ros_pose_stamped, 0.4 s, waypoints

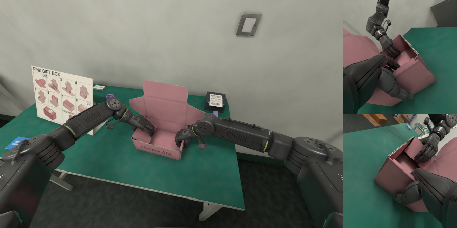R 484 -52 24, -2 -4 -100, 27 96 -4, 6, tips 13 29 104, 17 48 105, 3 47 105, -10 48 102, -24 60 92. L 537 140 48, -4 -20 -98, 19 96 -20, 68, tips 13 0 104, 17 -79 105, 3 -81 105, -10 -80 102, -24 -83 89. Base. Camera 135 1 603, 70 0 -71, 0 -100 0
right_pose: {position: {x: 0.4844, y: -0.0517, z: 0.0237}, orientation: {x: -0.139, y: -0.990, z: 0.020, w: 0.007}}
right_gripper: {position: 0.0056}
right_thumb: {thumb_x: 0.0126, thumb_y: 0.0292, thumb_z: 0.1041}
right_index: {index_x: 0.0173, index_y: 0.0475, index_z: 0.1054}
right_middle: {middle_x: 0.0033, middle_y: 0.0472, middle_z: 0.1055}
right_ring: {ring_x: -0.0104, ring_y: 0.0484, ring_z: 0.1022}
right_little: {little_x: -0.0236, little_y: 0.0602, little_z: 0.0916}
left_pose: {position: {x: 0.5369, y: 0.1403, z: 0.0475}, orientation: {x: -0.096, y: -0.990, z: 0.100, w: 0.011}}
left_gripper: {position: 0.0677}
left_thumb: {thumb_x: 0.0128, thumb_y: 0.0000, thumb_z: 0.1044}
left_index: {index_x: 0.0174, index_y: -0.0793, index_z: 0.1049}
left_middle: {middle_x: 0.0034, middle_y: -0.0813, middle_z: 0.1049}
left_ring: {ring_x: -0.0102, ring_y: -0.0800, ring_z: 0.1024}
left_little: {little_x: -0.0237, little_y: -0.0826, little_z: 0.0887}
base: {forward: 0.0000, left: 0.0000, turn_left: 0.000}

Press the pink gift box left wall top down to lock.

right_pose: {position: {x: 0.4843, y: -0.0519, z: 0.0232}, orientation: {x: -0.140, y: -0.990, z: 0.020, w: 0.008}}
right_gripper: {position: 0.0000}
right_thumb: {thumb_x: 0.0133, thumb_y: 0.0365, thumb_z: 0.1020}
right_index: {index_x: 0.0171, index_y: 0.0442, index_z: 0.1043}
right_middle: {middle_x: 0.0036, middle_y: 0.0423, middle_z: 0.1034}
right_ring: {ring_x: -0.0104, ring_y: 0.0489, ring_z: 0.1021}
right_little: {little_x: -0.0234, little_y: 0.0601, little_z: 0.0916}
left_pose: {position: {x: 0.5369, y: 0.1403, z: 0.0435}, orientation: {x: -0.101, y: -0.995, z: 0.017, w: 0.004}}
left_gripper: {position: 0.0563}
left_thumb: {thumb_x: 0.0128, thumb_y: -0.0101, thumb_z: 0.1044}
left_index: {index_x: 0.0173, index_y: -0.0725, index_z: 0.1050}
left_middle: {middle_x: 0.0034, middle_y: -0.0789, middle_z: 0.1049}
left_ring: {ring_x: -0.0102, ring_y: -0.0727, ring_z: 0.1024}
left_little: {little_x: -0.0236, little_y: -0.0767, little_z: 0.0915}
base: {forward: 0.0000, left: -0.0007, turn_left: 0.000}
